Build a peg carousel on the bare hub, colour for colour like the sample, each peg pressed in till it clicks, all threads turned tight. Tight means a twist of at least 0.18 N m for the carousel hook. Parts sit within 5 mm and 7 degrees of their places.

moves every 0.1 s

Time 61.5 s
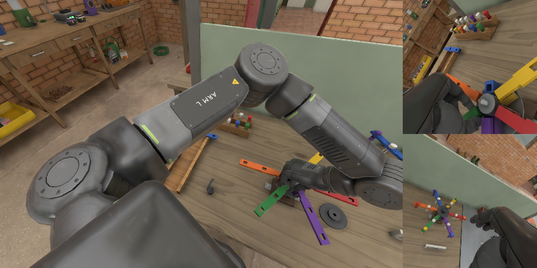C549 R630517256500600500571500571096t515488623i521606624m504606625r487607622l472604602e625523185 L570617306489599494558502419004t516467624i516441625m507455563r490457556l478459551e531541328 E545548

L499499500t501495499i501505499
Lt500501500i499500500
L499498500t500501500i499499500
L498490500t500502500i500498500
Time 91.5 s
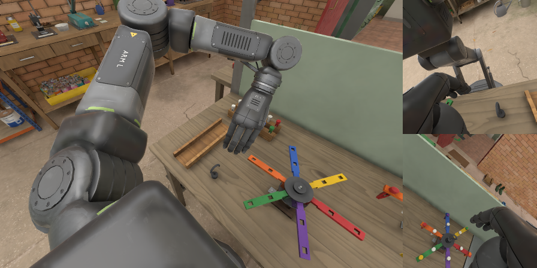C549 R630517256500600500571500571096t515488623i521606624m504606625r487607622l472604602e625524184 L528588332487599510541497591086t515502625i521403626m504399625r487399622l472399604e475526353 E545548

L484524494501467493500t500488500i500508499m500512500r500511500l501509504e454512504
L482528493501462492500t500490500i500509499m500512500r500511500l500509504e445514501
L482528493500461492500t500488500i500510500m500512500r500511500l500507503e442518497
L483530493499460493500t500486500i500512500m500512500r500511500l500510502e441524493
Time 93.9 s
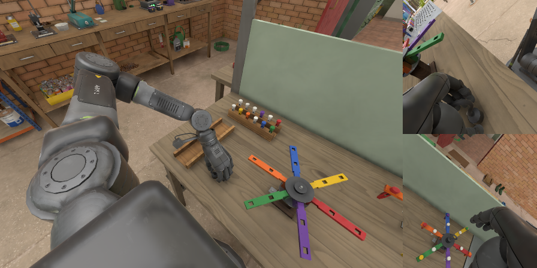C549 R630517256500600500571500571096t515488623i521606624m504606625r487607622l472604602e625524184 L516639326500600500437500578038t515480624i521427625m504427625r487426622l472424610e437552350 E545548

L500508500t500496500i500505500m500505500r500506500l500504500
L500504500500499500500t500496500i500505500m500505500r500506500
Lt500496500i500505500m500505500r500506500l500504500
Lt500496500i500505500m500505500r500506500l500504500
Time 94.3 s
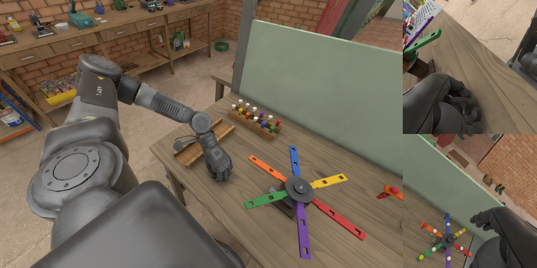C549 R630517256500600500571500571096t515488623i521606624m504606625r487607622l472604602e625524184 L516641326500600500437500577027t515475624i521433625m504433625r487434622l472429610e438553351 E545548

Li500505500m500505500r500506500l500505500
Lt500496500i500505500m500505500r500506500l500505500
Lt500496500i500505500m500505500r500506500l500506500
L500498500t500501500i500506500m500500499r500506500l500506500
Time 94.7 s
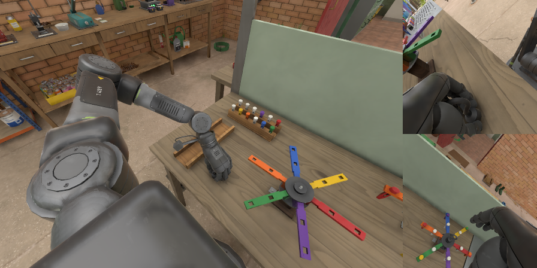C549 R630517256500600500571500571096t515488623i521606624m504606625r487607622l472604602e625524184 L516641326500600500437500577021t515473625i521438626m504438626r487441622l472436610e438553351 E545548

L500491500t500496499i500502499m500501499r500503500l500507500
L500480500t501488497i500504498m500503499
L500468499t501485496i500504498m500504499
L501460499500499500500t501488497i499506498
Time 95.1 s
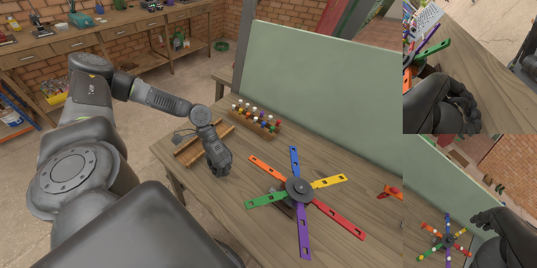C549 R630517256500600500571500571096t515488623i521606624m504606625r487607622l472604602e625524184 L516630326500600500437500577019t515471624i521438625m504437626r487443622l472442610e434551349 E545548

L509458499500492500500t501489497i499507498m500506498r500501500
L520461499500484500500t501487497i499508498
L530468500500476500500t501489497i500507498e508488504
L537474499500470500500
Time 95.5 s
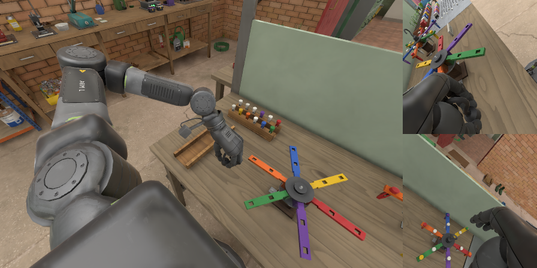C549 R630517256500600500571500571096t515488623i521606624m504606625r487607622l472604602e626524184 L526615326500600501418500557018t516471624i521438626m503438626r487444622l472442610e433547349 E545548

L537479498500469500500t501488497i500507498
L534483496500469500500
L531485494500470500500t501485496i499508497e526495510
Re500500500 L530486492500469500500t501483495i499509497m501507497e530504510
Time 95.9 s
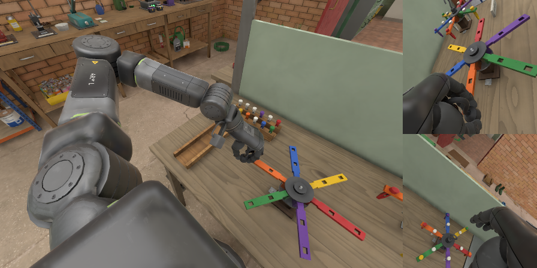C549 R630517256500600500571500571096t515488623i521606624m504606625r487607622l472604602e625524184 L540608324499600501401499516018t516471624i521438625m503438626r487444622l472442610e443543353 E545548

L529488491500468500500e536513510
L530489490500466499500e545511510
L532489488500462499500
L534489485500459499500
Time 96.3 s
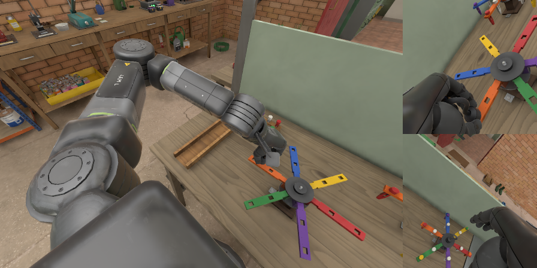C549 R630517256500600500571500571096t515488623i521606624m504606625r487607622l472604602e626524184 L554604319499600500407499464018t516471624i521438625m504438625r487444622l472442610e463546357 E545548

L535489484500458499500
L533490484500459500500e581488487
L531491484500459500500e578484478
L527491484501459500500e573484470
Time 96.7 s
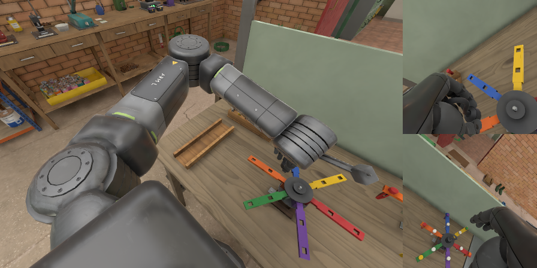C549 R630518256500600500571500571096t515488623i521606624m504606625r487607622l472604602e625524184 L568601313500600499444500417018t516471624i521438625m504438625r487444622l472442610e497543352 E545548

Re500501501 L522494482501459500500e564476465
L517497481500460501500e555465459
L513497482500460500500e545467458
L509502484500465500500e535482464
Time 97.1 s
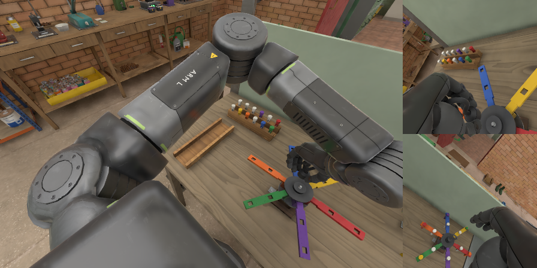C549 R630517256500600500571500571096t515488623i521606624m504606625r487607622l472604602e625524185 L575599305499600500501500400018t516471624i521438625m504438625r487444622l472442610e521531335 E545548

L506511489500476499500e523498477
L503517494500486499500
L500518498500494500500
L499514500500498500500
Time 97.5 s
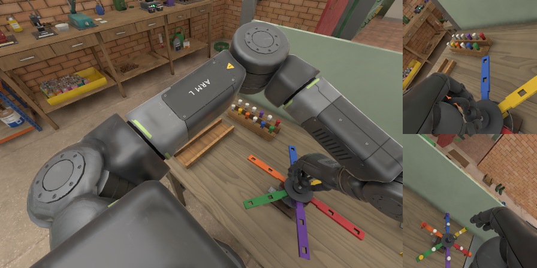C549 R629517256500600500571500571096t515488623i521606624m504606625r487607622l472604602e625523185 L577606302499600500520500402018t516471624i521438625m504438625r487444622l472442610e529533329 E545548

L499508500
hold
hold
hold
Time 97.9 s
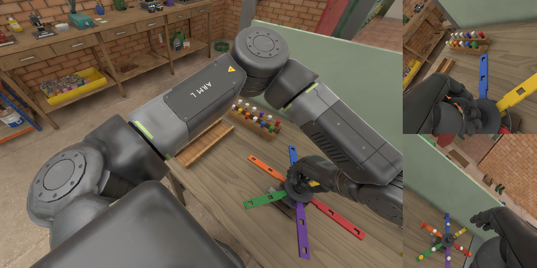C549 R630517256500600500571500571096t515488623i521606624m504606625r487607622l472604602e625524185 L577607302500600500520500402018t516471624i521438625m504438625r487444622l472442610e529534329 E545548

L499499499502500503500e505506496
L499500499504500506500t500484496m500508497e508514493
L500504499503500505500e507518496
L499508499501501502500e503514499
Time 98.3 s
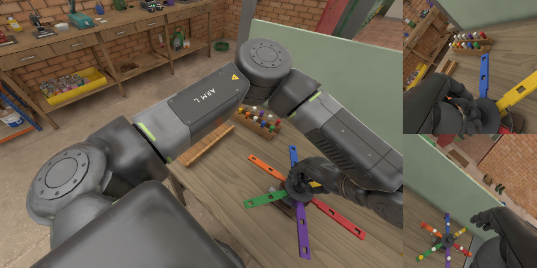C549 R630517256500600500571500571096t515488623i521606624m504606625r487607622l472604602e624523185 L577608302493600504519505402018t515471624i521439625m503438625r487444622l472442610e531538327 E545548

L498506500500509500500e499505502
L498502500500519499500e495487504
L498502499500532500500e490478507
L498500499500543500500
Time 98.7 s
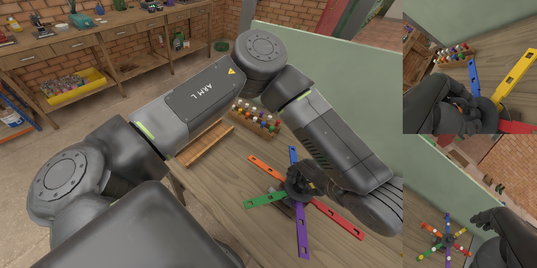C549 R630517256500600500571500571096t515488623i521606624m504606625r487607622l472604602e625524185 L578611302495600506484505401018t515471624i521439625m503438626r487444622l472442610e529536329 E545548

L497500499500549500500
L497501499500551500500
L497501499500551500500
L497500499500552500500
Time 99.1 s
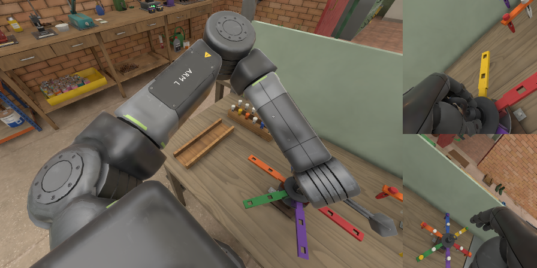C549 R630518256500600500571500571096t515488623i521606624m504606625r487607622l472604602e625524185 L577611301500600508420505440017t515471624i521439625m503438626r487444622l472442610e517531340 E545548

R499499500 L496500500500552500500e456494526
L496501500499551500500e458490520
L496501500499549500500e467481510
L496501500499546500500e481473499
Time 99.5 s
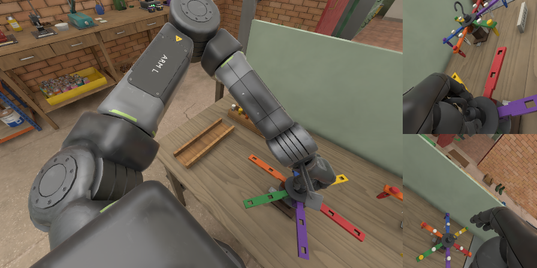C549 R630517256500600500571500571096t515488623i521606624m504606625r487607622l472604602e625524184 L577610301504600506401504509017t515471624i521438625m503438626r487444622l472442610e500525347 E545548

L497501501500533500500
L498500501500518499500
L499500501499509499500m501509496
L499501501499507500500
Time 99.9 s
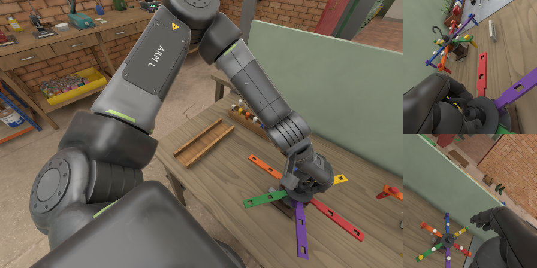C549 R630517256500600500571500571096t515488623i521606624m504606625r487607622l472604602e625524185 L576610301506600504407505536017t515471624i521439625m503438626r487444622l472442610e499517345 E545548

L499500501500506500500
L499501500500506500500
L498501500499506500500
L499500501499506500500
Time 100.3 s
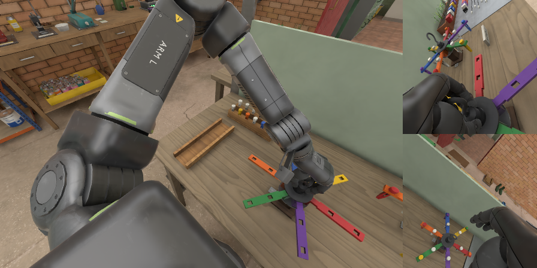C549 R630517256500600500571500571096t515488623i521606624m504606625r487607622l472604602e625524184 L576610301507600503411505545017t515471624i521439625m504438626r487444622l472442610e501512341 E545548

L499501500500506500500
L499501500500506500500
L499500501500506500500
L500499500500506500500e508493490
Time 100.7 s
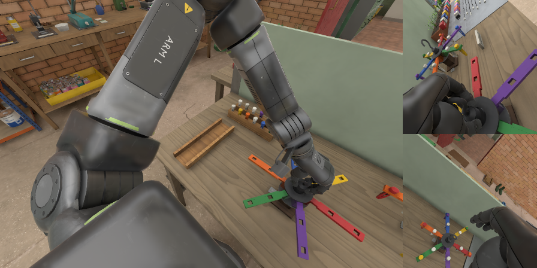C549 R630517256500600500571500571096t515488623i521606624m504606625r487607622l472604602e625524185 L576610301507600503415505553017t515471624i521439625m504438626r487444622l472442610e506505334 E545548

L499500500500507500500
L499500501499507500500e501504502
L499500501500506500500
L499500501500512500500e502505502
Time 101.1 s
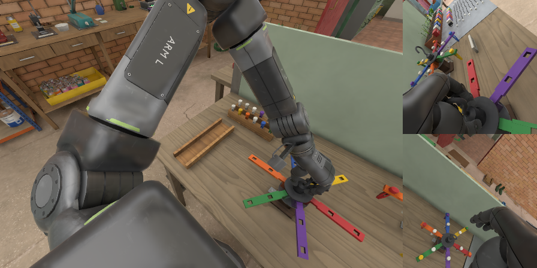C549 R630517256500600500571500571096t515488623i521606624m504606625r487607622l472604602e625524185 L576610301507600502422504562017t515471624i521439625m504438626r487444622l472442610e506505333 E545548

L499500500500529500500e505513506
L499500501499544500500e506525513
L498500502499550500500e509539518
L499500502500551500500t500484495i500507498m501509496e512546517
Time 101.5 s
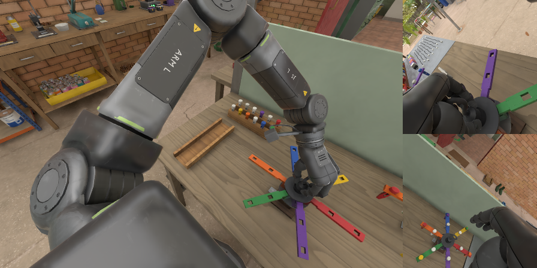C549 R630517256500600500571500571096t515488623i521606624m504606625r487607622l472604602e625524184 L576610301507600497474505596017t515471624i521439625m504438625r487444622l472442610e509515338 E545548

L499500502500551500500e519550510
L500500502500552500500e526551501
L500501502500551500500e530540490
L500501502500551500500
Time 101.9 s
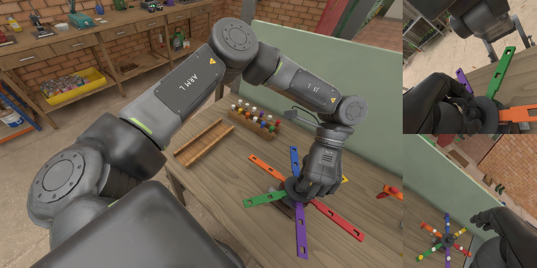C549 R630517256500600500571500571096t515488623i521606624m504606625r487607622l472604602e625524184 L576611302503600494548504588017t515471624i521439625m504438626r487444622l472442610e518534339 E545548

L501501501500552500500
L501501500499551500500
L501500500499551500500e525522477
L501500500500547500500e517530485
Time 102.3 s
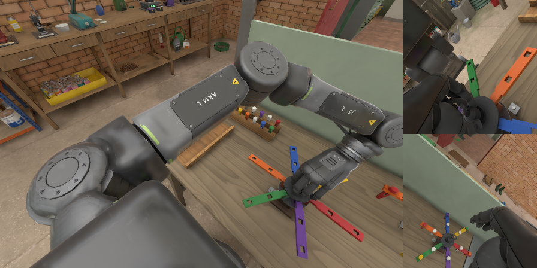C549 R630517256500600500571500571096t515488623i521606624m504606625r487607622l472604602e625524185 L576610303498600493595504531017t515471624i521439625m504438626r487444622l472442610e531540328 E545548

L500500500500535500500e511523490
L500500499500524500500e508516492
L499498499500512500500e505512496
L499496499
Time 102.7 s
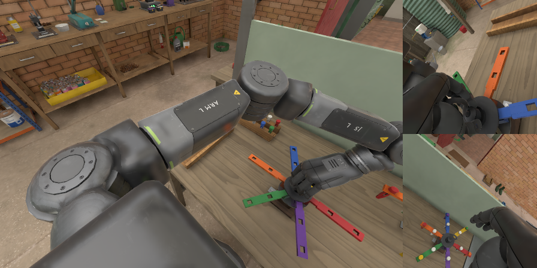C549 R630517256500600500571500571096t515488623i521606624m504606625r487607622l472604602e625524185 L576610303496600494600504502018t515471624i521439625m504438626r487444622l472442610e533548326 E545548

hold
hold
hold
hold
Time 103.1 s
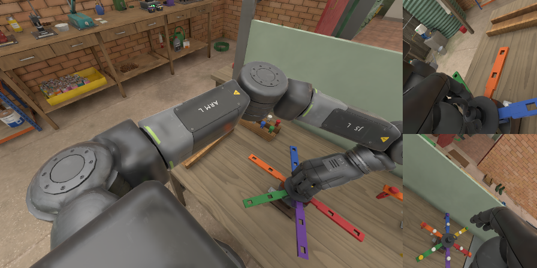C549 R630517256500600500571500571096t515488623i521606624m504606625r487607622l472604602e625524185 L576610303496600494600504502018t515471624i521439625m504438626r487444622l472442610e533548326 E545548

hold
hold
L499499500t500487496
L499500500t500494499i500503499m500504498
Lt500501500i500499500m500499500
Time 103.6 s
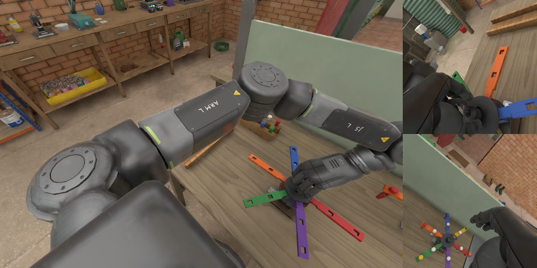C549 R630517256500600500571500571096t515488623i521606624m504606625r487607622l472604602e625524185 L577610303496600494600504502018t515471624i521438625m504438626r487444622l472442610e533548326 E545548

L498497500r500499500l500499500
L498487500t500501500i500498500m500498500r500498500l500498500
L499474500t500502500i500498500m500498500r500497500l500497500e500482499
L499463500500498500500t500503500i500496500m500496500r500495500l500495500e500470497
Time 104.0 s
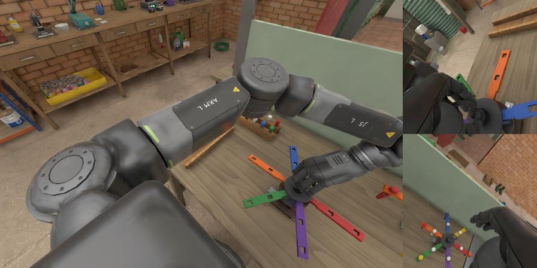C549 R630517256500600500571500571096t515488623i521606624m504606625r487607622l472604602e625524185 L577605303496600494600504502022t516473624i522436626m504435626r487443622l472440610e533544326 E545548

Re500500500 L498459498501492500500t500499500i500499500m500499500r500494500l500494500e498466497
L498465496504476498500t500497500m500501500r500493500l500494500e494478504
L499475495506459497500e486487513
L499487497504449498500e480492520
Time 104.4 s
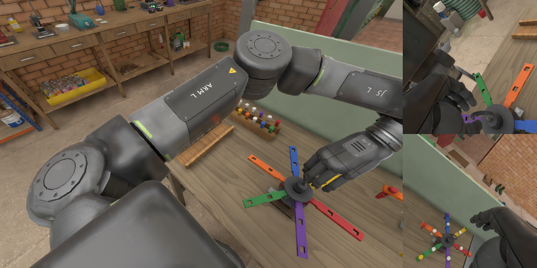C549 R630517256500600500571500571096t515488623i521606624m504606625r487607622l472604602e625524185 L577591302500600499593501536022t516472624i521435626m504435626r487435622l472433610e529534329 E545548

L499494500501445499500l501500500e474496526
L499498502500444500500e468501530
L499499502499444500500
L499500501499444499500
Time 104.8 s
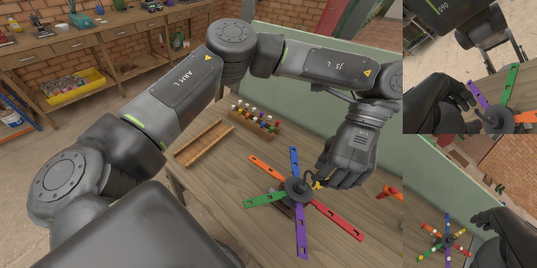C549 R630518256500600500571500571096t515488623i521606624m504606625r487607622l472604602e625524184 L577590302500600501537499593021t516471624i521435626m504435626r487434622l473433610e516533340 E545548

L499499501500445499500
L499500502500444499500
L499501502500444499500
L498502501499446499500e468459498
